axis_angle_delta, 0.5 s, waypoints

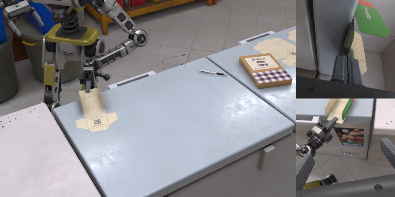R 330 2 251, 33 68 -66, 90 -44 0, 110. L 403 277 3, 95 30 0, 0 0 100, 0. Camera 1677 906 1044, -76 -21 -62, -25 97 -1

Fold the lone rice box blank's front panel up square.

right position: -0.1 0.0 0.0
left position: 0.2 0.0 1.2; rotation: -0.54 0.84 0.00 15.9; gripper: 0.1
